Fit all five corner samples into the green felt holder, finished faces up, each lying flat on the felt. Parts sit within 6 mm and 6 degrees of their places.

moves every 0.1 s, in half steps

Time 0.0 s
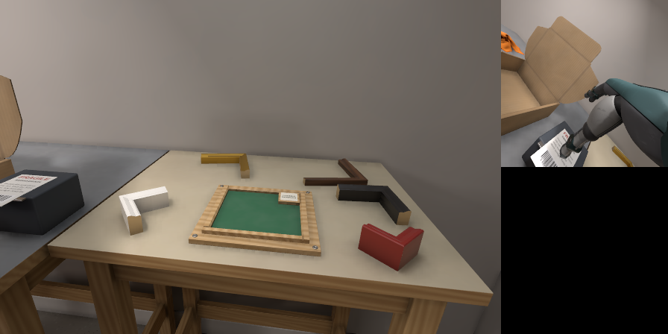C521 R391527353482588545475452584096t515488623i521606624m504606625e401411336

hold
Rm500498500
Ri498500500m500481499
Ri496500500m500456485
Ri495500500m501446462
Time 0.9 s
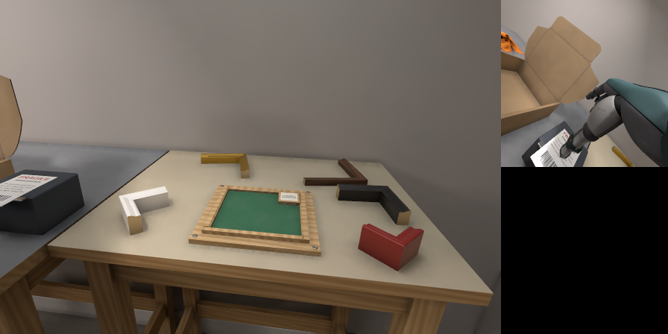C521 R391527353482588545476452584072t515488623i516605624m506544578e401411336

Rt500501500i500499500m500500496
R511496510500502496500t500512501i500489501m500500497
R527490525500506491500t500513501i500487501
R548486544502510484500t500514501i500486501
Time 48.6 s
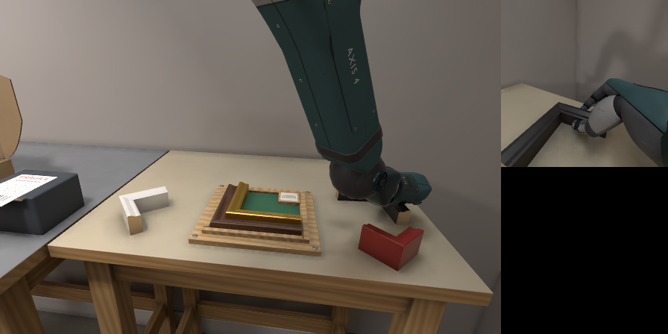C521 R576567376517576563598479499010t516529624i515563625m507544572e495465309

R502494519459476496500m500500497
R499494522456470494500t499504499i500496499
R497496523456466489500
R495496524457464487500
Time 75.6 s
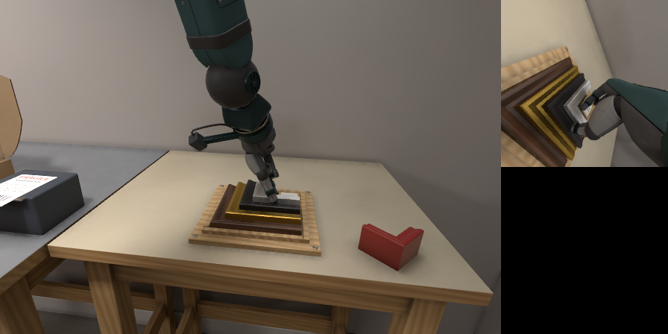C521 R513560369536592482511515598021t515522624i516571625m507544567e468429316

Rt501497500m499500506
Rt501498500m500500506
hold
Ri499499500m500500502
Rm500500501
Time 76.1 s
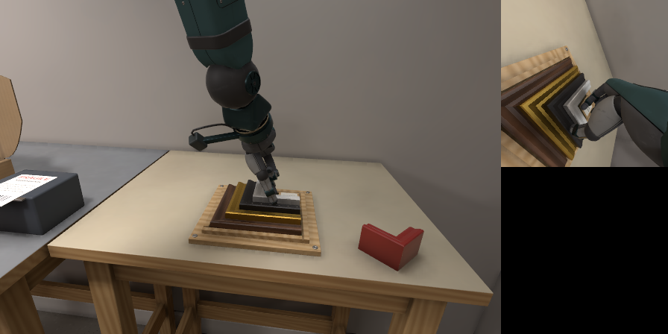C521 R513560369536592482511515598022t515520624i515571625m506544574e468429316

hold
R504494498497498499500t500496500i500503500
R514482496493496499500
R533470492487492499500t500499500
R556466484478486499500t500502500
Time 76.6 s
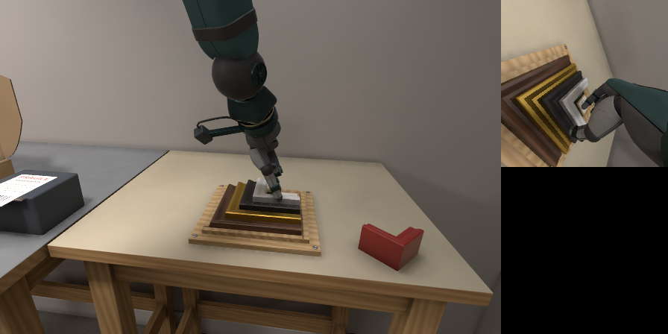C521 R516556368537591479508519598027t515517624i515574625m506544574e468427314

R575470473468480501500
R594476465462474504500
R603484456459470507500
R606490448461468511500
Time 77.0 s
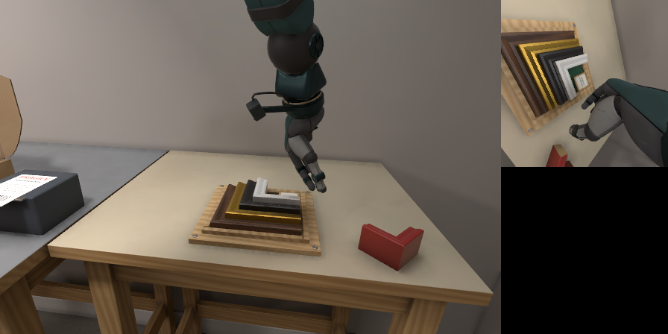C521 R531551362539585466493540591025t515519624i515574625m506544574e475430311

R604496443465468516500
R601498437469468518500
R591500439473470519500
R576500444480474518500
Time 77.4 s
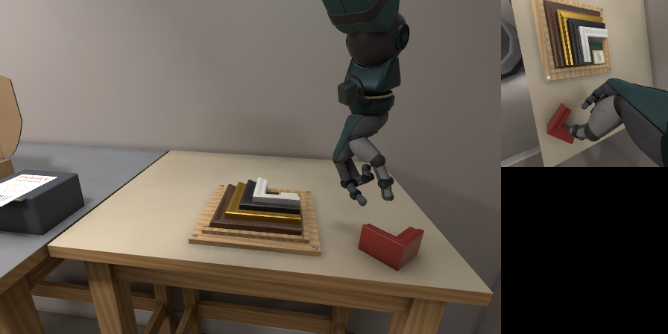C521 R554550348539580454464559573025t515519624i515574625m506544574e487443308

R556500455487480515500
R540500467492486510500
R524500480494492507500
R512500492
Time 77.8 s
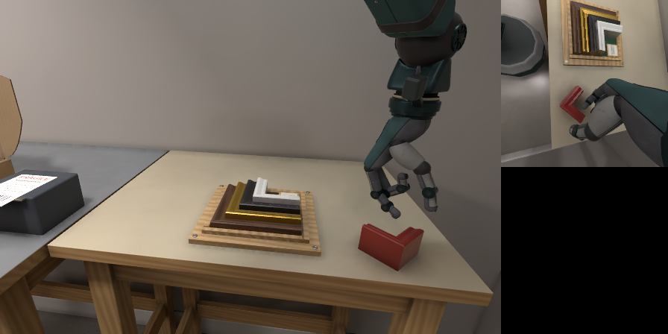C521 R563550340537580452451560563025t515519624i515574625m506544574e494452306

hold
hold
hold
R500508500
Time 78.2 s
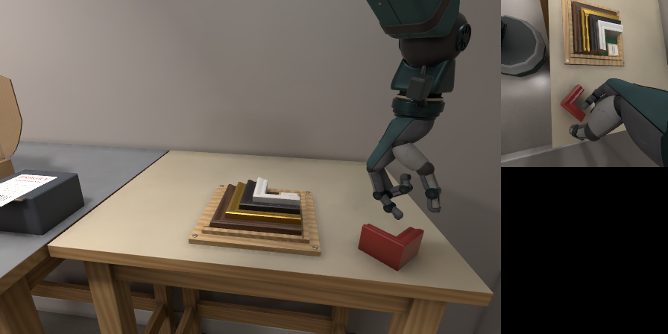C521 R563550340537580452451560563025t515519624i515574625m506544574e494453305

R500518500
R500528500
R500530500
R500532500
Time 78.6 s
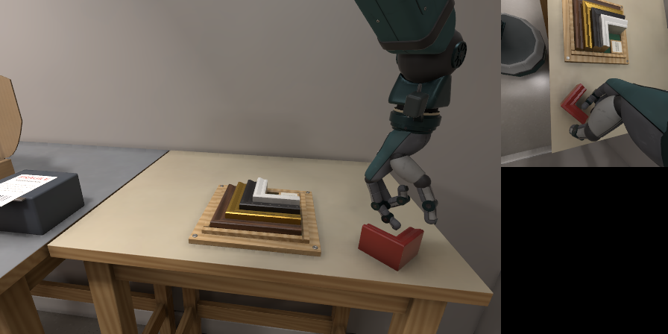C521 R563556340537580452451560563025t515519624i515574625m506544574e495456306

R498532501
R500530500
R500524500t500505500i500496500
R499520498
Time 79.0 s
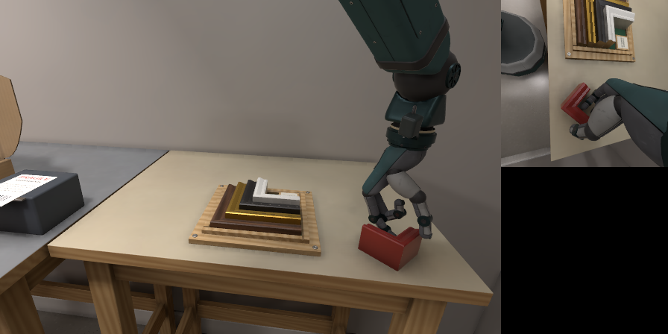C521 R563561340537580452451560563023t515520624i515573625m506544574e496460307

R500514500i500496500
R500510500t500504500i500496500
Rt500504500i500496500
Rt500499500i500496500
Rt500502500i500499500
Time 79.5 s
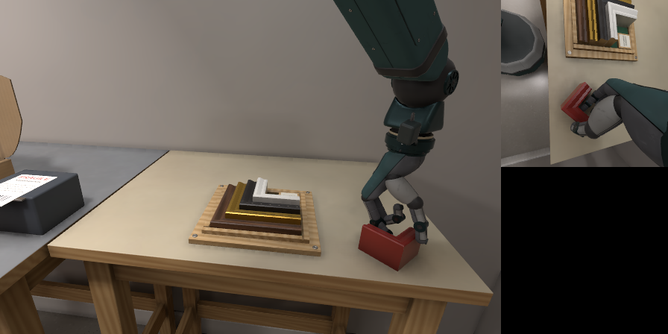C521 R563564340537580452451560563017t515524625i515568625m507544574e496461307

Rt500503499i500499499m500500498
Rt500506499i500498499m500500497
Rt500505499m500500497
Ri500497500m500500497
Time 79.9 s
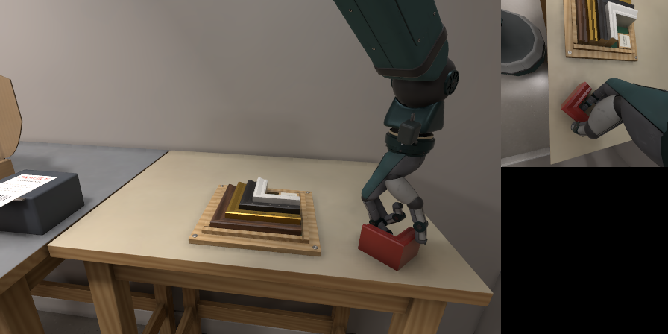C521 R563564340537580452451560563016t515525624i515568625m507544571e496461307

hold
hold
hold
hold
R499500498500514500500
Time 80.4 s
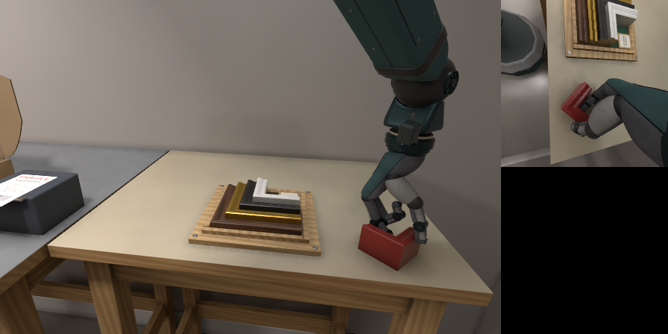C521 R563563340536580452452560564016t515525624i515568625m507544569e496461307

R499500498500532500500
R498500496500548500500
R498500495500558500500
R498500495500564500500
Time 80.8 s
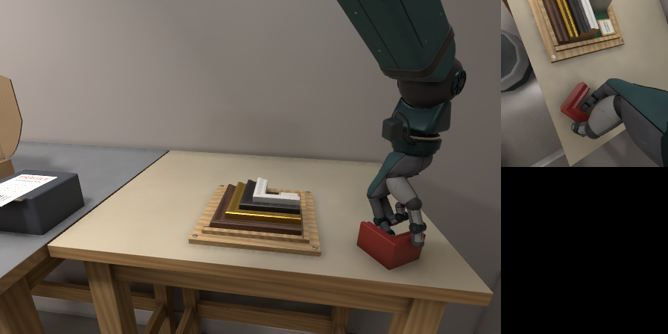C521 R562563339517580442477560577016t515525624i515568625m507544569e497463306

R496500495500566500500
R497500497500566500500
R496500495500566500500
R494500496500562500500
